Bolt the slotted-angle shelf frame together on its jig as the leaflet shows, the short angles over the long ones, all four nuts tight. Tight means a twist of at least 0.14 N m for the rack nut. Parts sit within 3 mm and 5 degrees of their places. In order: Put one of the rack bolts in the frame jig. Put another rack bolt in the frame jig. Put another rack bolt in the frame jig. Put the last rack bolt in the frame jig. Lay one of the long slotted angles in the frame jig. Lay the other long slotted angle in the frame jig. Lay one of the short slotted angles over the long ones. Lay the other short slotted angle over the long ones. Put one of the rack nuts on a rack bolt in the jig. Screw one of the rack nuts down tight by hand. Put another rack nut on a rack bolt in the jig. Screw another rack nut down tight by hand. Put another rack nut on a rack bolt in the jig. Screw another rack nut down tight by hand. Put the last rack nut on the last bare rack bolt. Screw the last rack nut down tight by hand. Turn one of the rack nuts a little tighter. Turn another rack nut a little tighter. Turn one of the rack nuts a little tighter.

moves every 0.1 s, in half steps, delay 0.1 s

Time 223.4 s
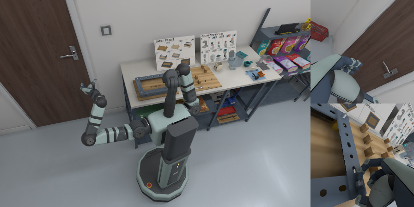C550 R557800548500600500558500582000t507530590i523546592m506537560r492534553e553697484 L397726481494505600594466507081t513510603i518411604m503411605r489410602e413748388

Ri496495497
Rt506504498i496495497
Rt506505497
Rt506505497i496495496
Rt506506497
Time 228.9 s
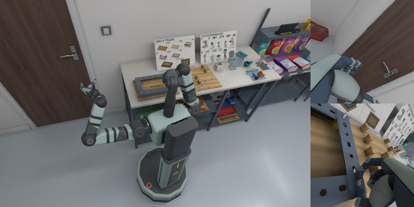C550 R557800547500600500558500582004t505527590i524549592m506537560r492534553e553697484 L397726481494505600594466507081t513510603i518411604m503411605r489410602e413748388

Rt505508498i495492497
Rt505505499i496494498
Rt505504499
Rt506504498i497495497
Rt506504498
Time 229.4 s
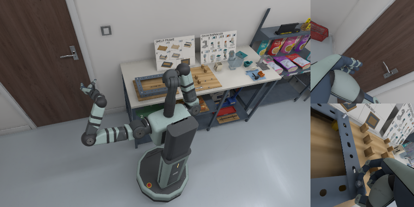C550 R557800548500600500558500582000t508529590i521547592m506537560r492534553e553697484 L397726481494505600594466507081t513510603i518411604m503411605r489410602e413748388

Ri497495497
Rt506505497i497495497
Rt506505497i497495497
Rt506506497
hold
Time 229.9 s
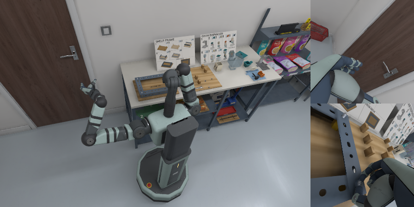C550 R557800547500600500558500582003t513527591i516548592m506537560r492534553e554697484 L397726481494505600594466507081t513510603i518411604m503411605r489410602e413748388

Rt502499500i500502500
Rt501498499i499505499
Rt500497499
R502500500t497498500i502503500
Rt493500500i507500500
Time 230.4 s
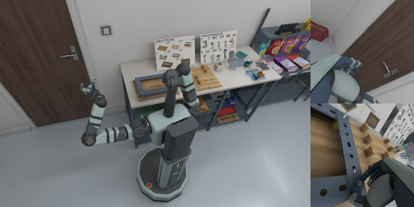C550 R557800547500600500557500582007t515525590i515552591m506537560r492534553e553697484 L397726481494505600594466507081t513510603i518411604m503411605r489410602e413748388

Rt490501500i509497500
Rt492503500i507496500
Rt497504500i502495500
Rt502506499i497493498
Rt505508498i495492497
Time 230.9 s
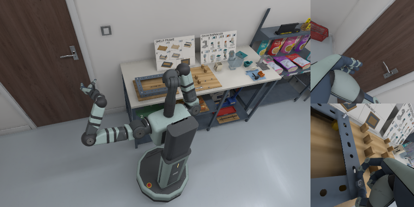C550 R557800548500600500558500582001t506528590i523547591m506537560r492534553e553697484 L397726481494505600594466507081t513510603i518411604m503411605r489410602e413748388

Rt506506499
R502500498
Rt506504498
Rt506504498i497495497
hold
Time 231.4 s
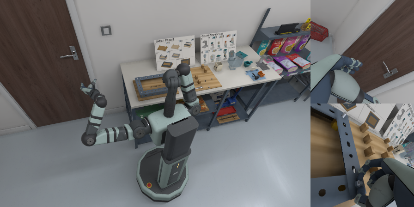C550 R557800547500600500558500582000t509530590i521546592m506537560r492534553e553697484 L397726481494505600594466507081t513510603i518411604m503411605r489410602e413748388

Rt506504498i496495497
Rt506504497
Rt506504497
Ri499495498
Rt503498500i499501500
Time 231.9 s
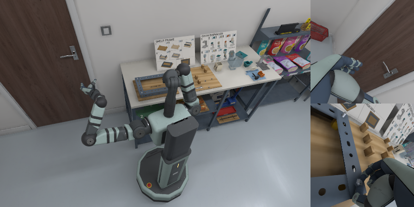C550 R557800547500600500558500582001t513528590i516547591m506537560r492534553e554697484 L397726481494505600594466507081t513510603i518411604m503411605r489410602e413748388

Rt503497500i499504500
Rt502496500i499506500
Rt500498500i501504500
Rt495499500i505501500
Rt491501500i508498500
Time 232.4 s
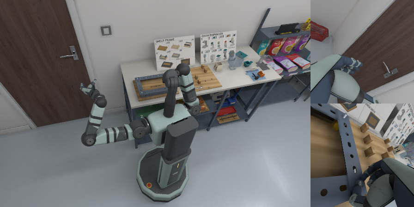C550 R557800548500600500557500582008t514524590i517553592m506537560r492534553e553697484 L397726481494505600594466507081t513510603i518411604m503411605r489410602e413748388

Rt490502500i508497500
Rt494503500i504496500
Rt500506500i499494499
Rt505508499i496492498
Rt506508498i496492497
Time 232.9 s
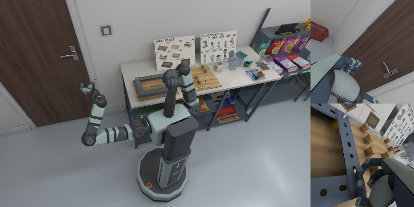C550 R557800548500600500558500582001t506528590i523547591m506537560r492534553e553697484 L397726481494505600594466507081t513510603i518411604m503411605r489410602e413748388

Rt506504499i497495498
Rt505504498
Rt505504498i496496497
Rt505504498
Rt506504498
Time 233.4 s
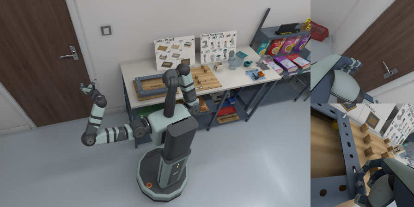C550 R557800548500600500558500582000t509529590i519547592m506537560r492534553e553697484 L397726481494505600594466507081t513510603i518411604m503411605r489410602e413748388

Rt506505497i497495497
Rt506505497
hold
Rt504506497
Rt502499499i500502500
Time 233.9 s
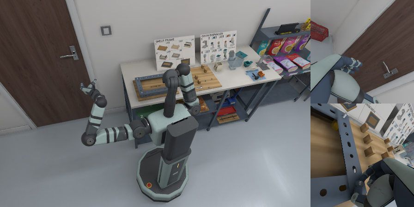C550 R557800548500600500558500582003t514527591i515548592m506537560r492534553e553697484 L397726481494505600594466507081t513510603i518411604m503411605r489410602e413748388

Rt501497499i499505500
Ri500505500
Rt496499500i503503500
Rt492500501i507499500
Rt490502501i509497500
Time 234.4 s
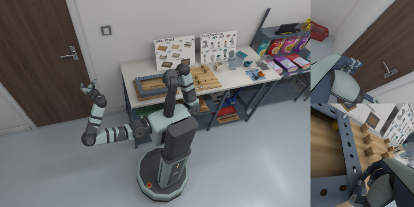C550 R557800548500600500558500582008t512525590i518553592m506537560r492534553e553697484 L397726481494505600594466507081t513510603i518411604m503411605r489410602e413748388

Rt493503500i506496500
Rt498505499i501495499
Rt503507499i497493498
Rt505508498i495492497
Rt506505499
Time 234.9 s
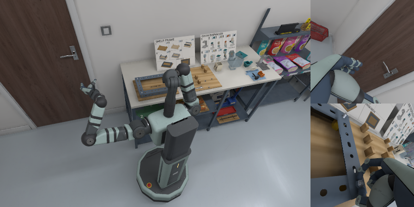C550 R557800548500600500558500582000t506530590i522546591m506537560r492534553e553697484 L397726481494505600594466507081t513510603i518411604m503411605r489410602e413748388

hold
Ri497495497
Rt505504498
Rt506504497i497495497
Ri497495497
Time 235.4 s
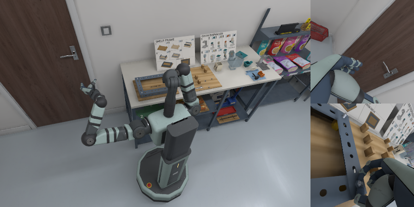C550 R557800548500600500558500582000t509529591i520547592m506537560r492534553e553697484 L397726481494505600594466507081t513510603i518411604m503411605r489410602e413748388

Rt506505497i497495497
Rt505506497
Rt505506497
Rt502499500i499501500
Rt501498500i499504500
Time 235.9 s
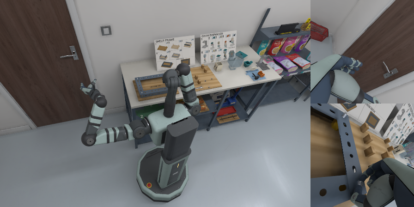C550 R557800547500600500558500582003t515527590i516548592m506537560r492534553e553697484 L397726481494505600594466507081t513510603i518411604m503411605r489410602e413748388

Rt500497499i499505499
Rt498498499i502503499
Rt494500500i506501500
Rt491501500i509498500
Rt491502500i507497500
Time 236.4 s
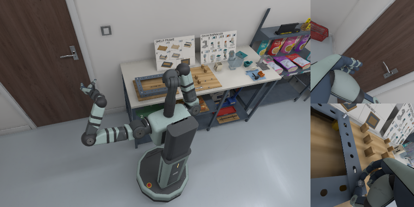C550 R557800548500600500557500582008t511524590i519552592m506537560r492534553e553697484 L397726481494505600594466507081t513510603i518411604m503411605r489410602e413748388

Rt496504500i503495500
Rt501506500i498493499
Rt505508499i496491498
Rt506506498i496493497
R502500498
